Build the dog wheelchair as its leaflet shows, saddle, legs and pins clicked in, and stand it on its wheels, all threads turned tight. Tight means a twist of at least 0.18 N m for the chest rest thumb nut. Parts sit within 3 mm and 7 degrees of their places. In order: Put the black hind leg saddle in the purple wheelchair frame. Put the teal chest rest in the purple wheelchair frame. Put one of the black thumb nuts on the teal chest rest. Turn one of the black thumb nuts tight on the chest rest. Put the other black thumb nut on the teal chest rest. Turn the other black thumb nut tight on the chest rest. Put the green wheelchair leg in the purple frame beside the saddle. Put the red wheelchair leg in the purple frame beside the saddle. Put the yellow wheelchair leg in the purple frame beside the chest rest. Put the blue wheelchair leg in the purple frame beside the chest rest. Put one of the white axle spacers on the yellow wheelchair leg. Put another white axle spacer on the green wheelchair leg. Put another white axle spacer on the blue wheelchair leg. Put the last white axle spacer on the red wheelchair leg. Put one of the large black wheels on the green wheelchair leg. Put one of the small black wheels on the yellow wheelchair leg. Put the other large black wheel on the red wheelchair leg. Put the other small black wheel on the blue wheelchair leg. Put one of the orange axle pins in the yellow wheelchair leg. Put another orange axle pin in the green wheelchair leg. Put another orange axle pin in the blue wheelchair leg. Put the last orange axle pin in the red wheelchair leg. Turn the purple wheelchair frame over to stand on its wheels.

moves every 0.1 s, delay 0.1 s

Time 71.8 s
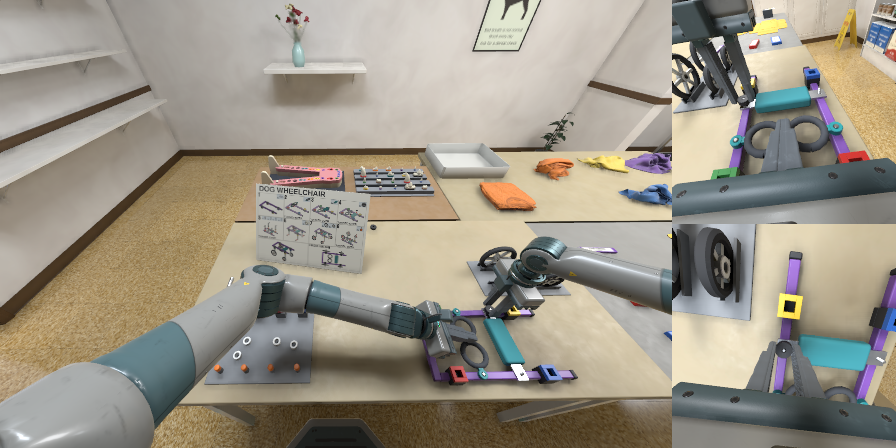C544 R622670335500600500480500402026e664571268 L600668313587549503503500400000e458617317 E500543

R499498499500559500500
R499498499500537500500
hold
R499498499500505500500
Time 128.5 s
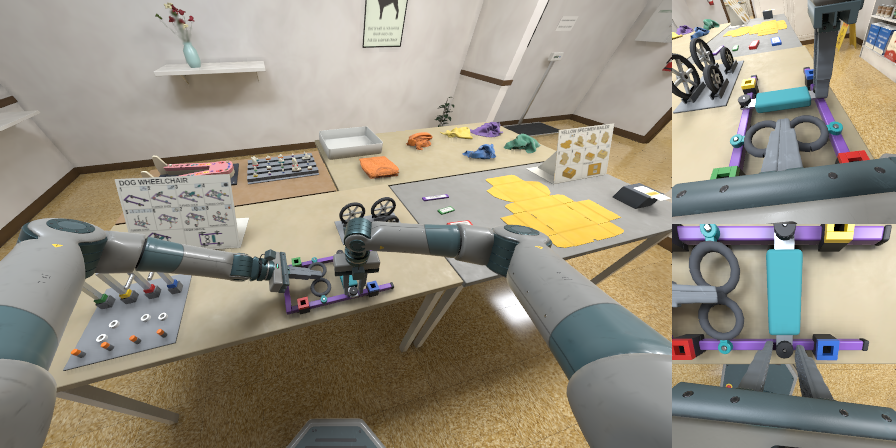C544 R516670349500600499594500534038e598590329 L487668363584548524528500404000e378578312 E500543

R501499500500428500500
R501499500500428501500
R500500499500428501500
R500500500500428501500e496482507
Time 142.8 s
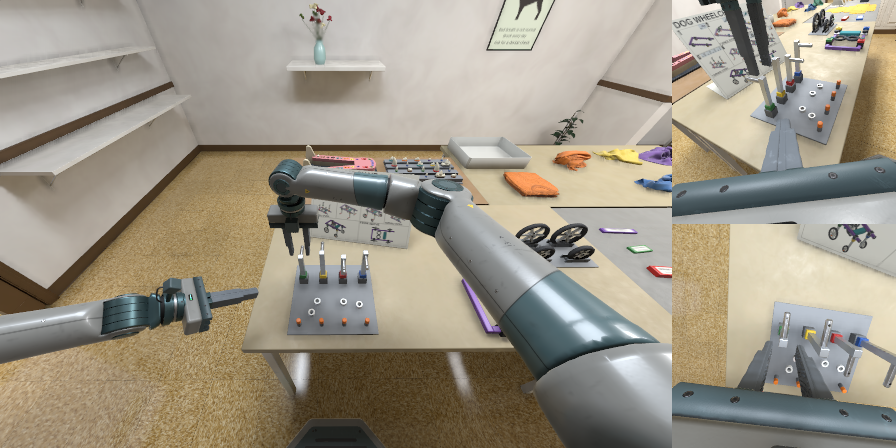C544 R473638363500600500600500503038e555572339 L446644331571550549557500418000e340568251 E500543

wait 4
R500498499
hold
hold
hold
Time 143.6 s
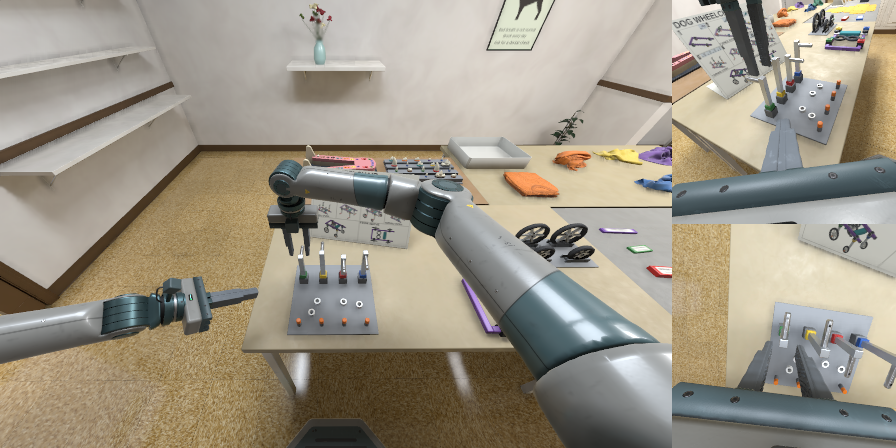C544 R473638363500600500600500503038e555572339 L446644331571550549557500418000e340568251 E500543

R501509500
R501521501499500500500
R501540501
R501552500
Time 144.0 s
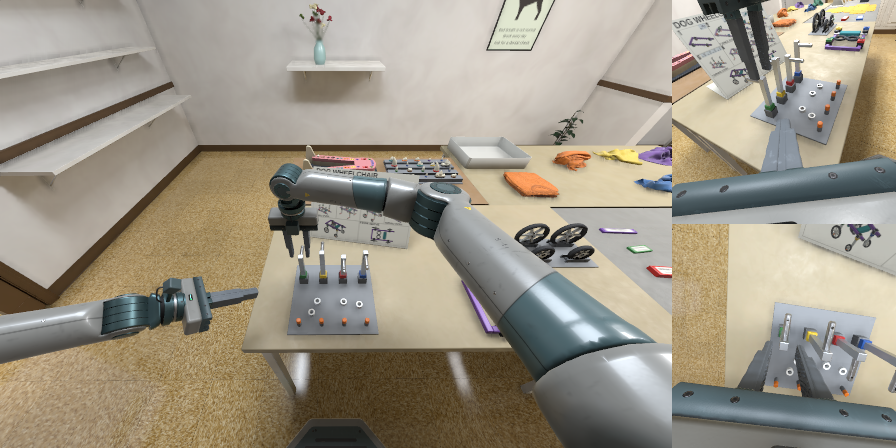C544 R473642363500600500600500503038e555573339 L446644331571550549557500418000e340568251 E500543

R501558499
R501555498
R501541499
R500526499
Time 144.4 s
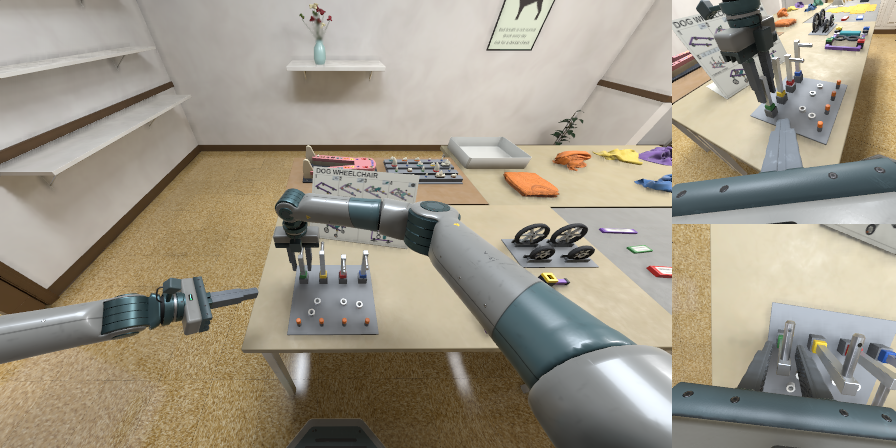C544 R473661363500600499600500503038e553583336 L446644331571550549557500418000e340568251 E500543

R501512499
hold
hold
hold
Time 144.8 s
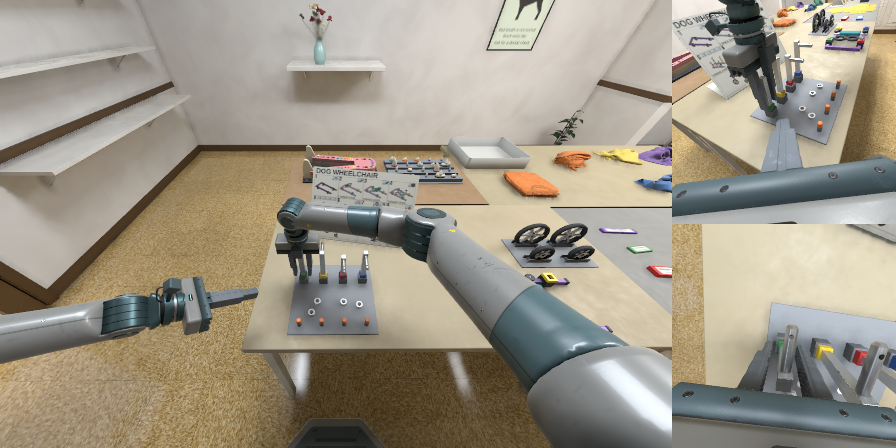C544 R472666363500600499600500503038e552587335 L446644331571550549557500418000e340568251 E500543

R501499499500501500462
hold
hold
hold
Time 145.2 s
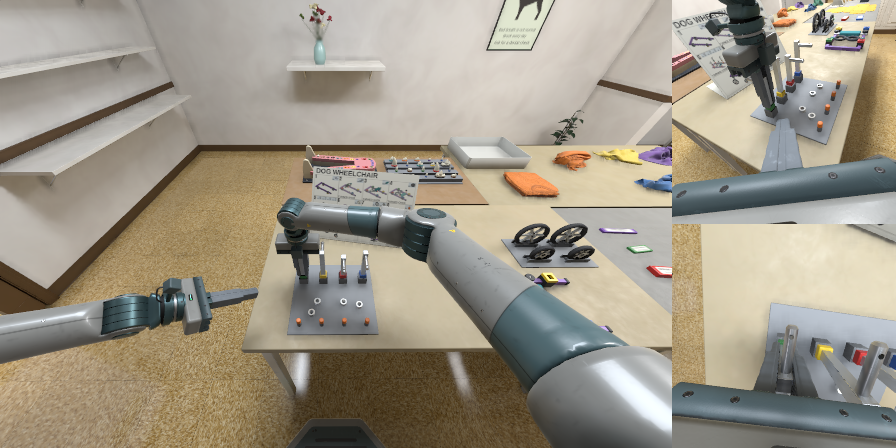C544 R473666363500600499600500502015e552587335 L446644331571550549557500418000e340568251 E500543

R501497499
R501490499
R501479499
R501465499
R501452499
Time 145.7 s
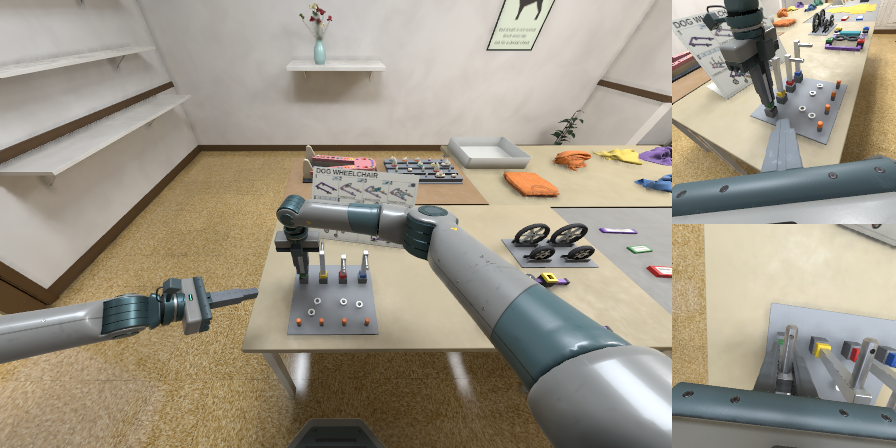C544 R473662363500600499600500502015e553586336 L446644331571550549557500418000e340568251 E500543

R500441499
R501434499
R505431499
R511431498
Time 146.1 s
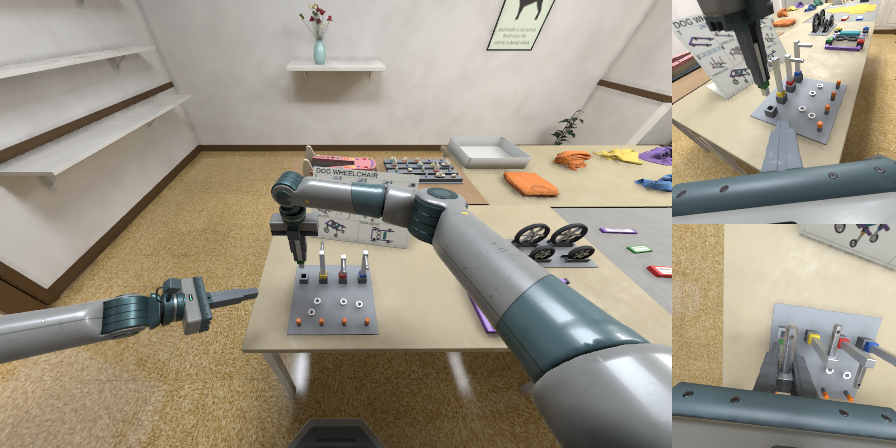C544 R472643363500600500600500502015e554576338 L446644331571550549557500418000e340568251 E500543

R524440498
R538453498
R555469498
R568483498
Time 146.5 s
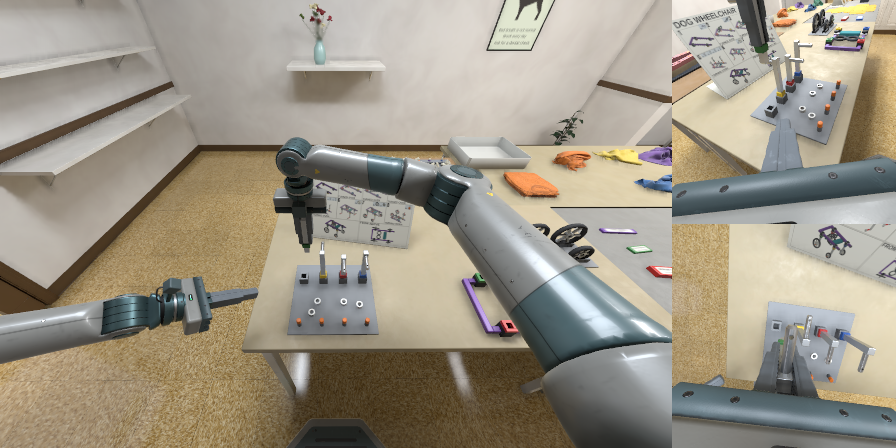C544 R481624363500600500600500502015e561565341 L446644331571550549557500418000e340568251 E500543

R577492498
R582497498
R584499497
R584500497
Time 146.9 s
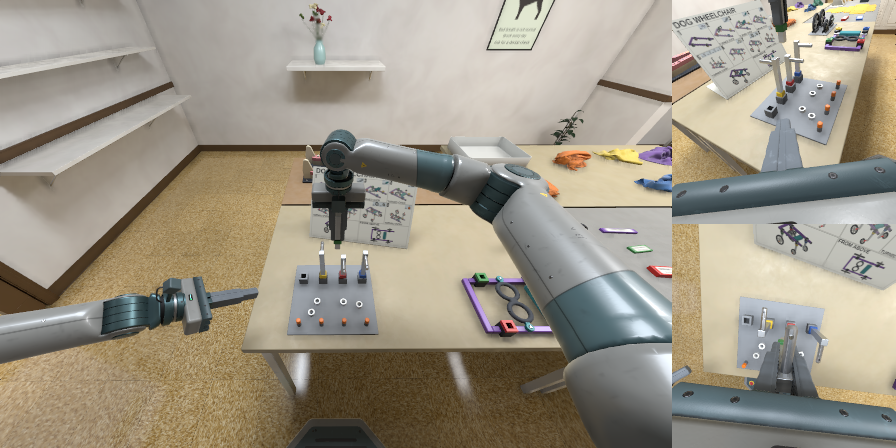C544 R506621364499600500600501502015e584563339 L446644331571550549557500418000e340568251 E500543

R584500497
R584500498
R584500498
R584501498
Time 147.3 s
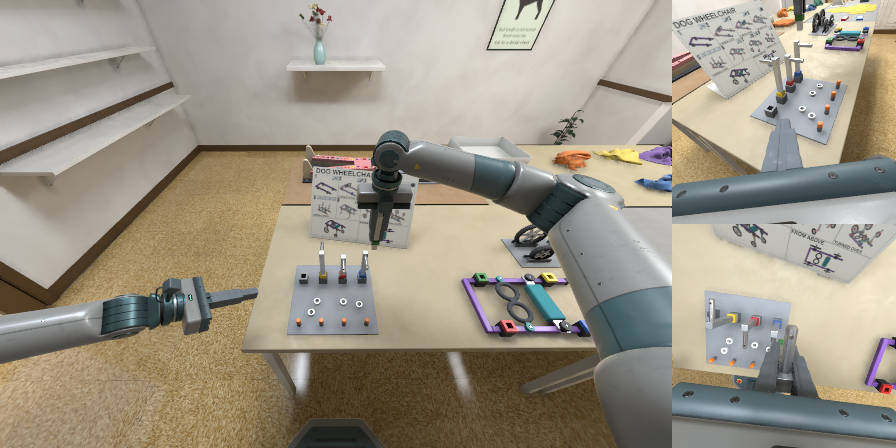C544 R537621364499600500600501502015e614564328 L445644331571550549557500418000e340568251 E500543

R583504497
R583508497
R582513497500499499500
R581516498
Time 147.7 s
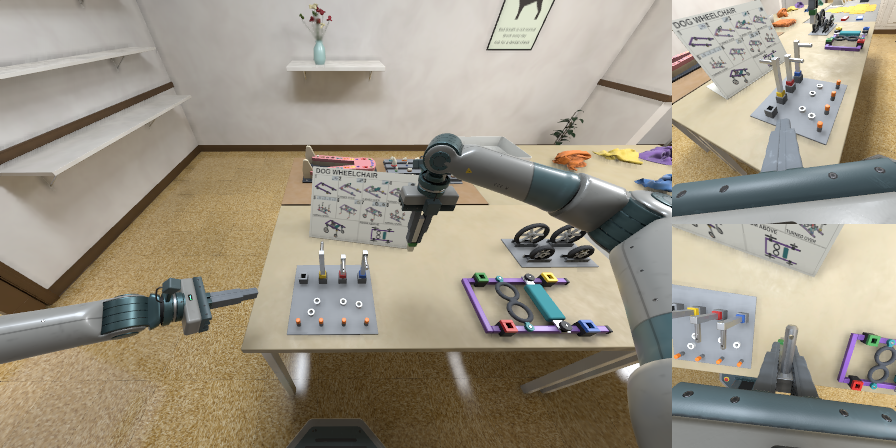C544 R565623364500600499600500502015e634564315 L445644331571550549557500418000e340568251 E500543

R581519498
R580520498
R581521498
R580522497
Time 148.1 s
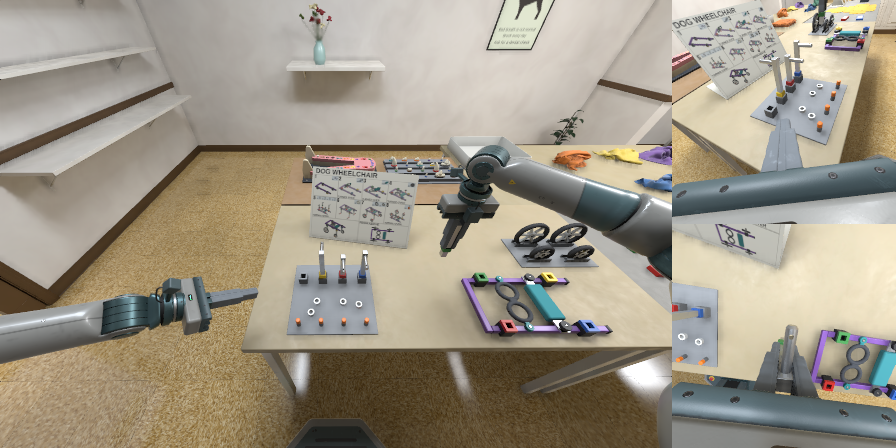C544 R589630364500600499600500503015e645566304 L445644331571550549557500418000e339568251 E500543

R580522497e525500463
R577522497e521499467
R569525498e515502474
R557527498e510505481
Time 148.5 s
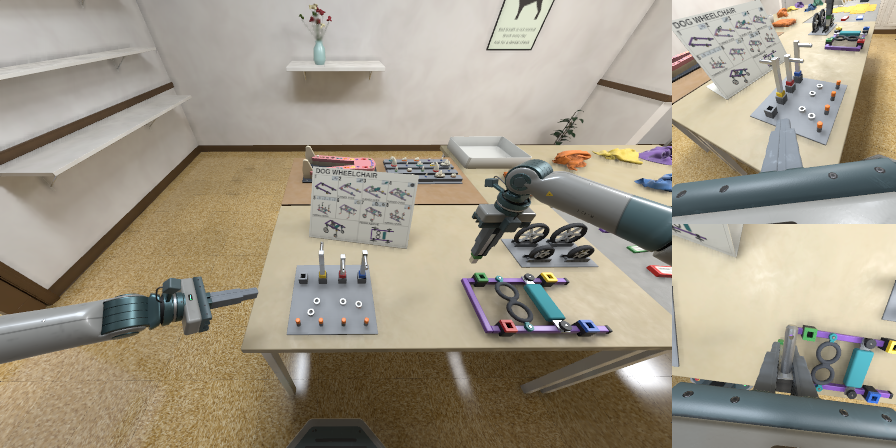C544 R615637365500600499600500503015e654566291 L445644331571550549557500418000e339568252 E500543

R540526499e505506489
R524522499
R511514499
hold
